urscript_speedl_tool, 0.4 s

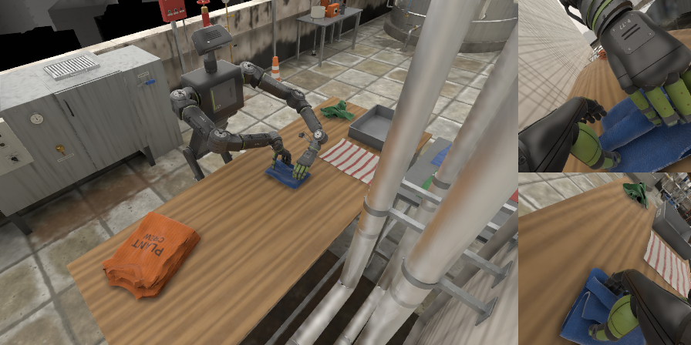R 69 1066 1195, -17 97 -18, 67 24 70, 69, tips 15 5 125, 21 89 126, 4 89 125, -13 90 122, -28 91 108. L 178 1064 1117, -17 97 -16, 62 24 75, 69, tips 15 -5 124, 21 -89 125, 4 -89 125, -13 -90 122, -27 -90 109. Base. Camera 1113, -3 68 73, 100 4 0

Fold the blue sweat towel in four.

speedl(in_tool([-0.009, -0.002, 0.014, -0.39, -0.01, 0.00]), a=5) # right
rq_move(53) # right
set_thumb([0.000, -0.005, 0.000]) # right
set_index([0.000, 0.006, 0.000]) # right
set_middle([0.000, 0.005, 0.000]) # right
set_ring([0.000, 0.006, 0.000]) # right
set_little([0.000, 0.006, -0.003]) # right
speedl(in_tool([0.005, -0.007, 0.012, -0.39, -0.04, 0.00]), a=5) # left
rq_move(53) # left
set_thumb([0.000, 0.005, 0.000]) # left
set_index([0.000, -0.006, 0.000]) # left
set_middle([0.000, -0.005, 0.000]) # left
set_ring([0.000, -0.008, 0.000]) # left
set_little([-0.002, -0.009, -0.003]) # left
set_base([0.000, 0.000, 0.000])
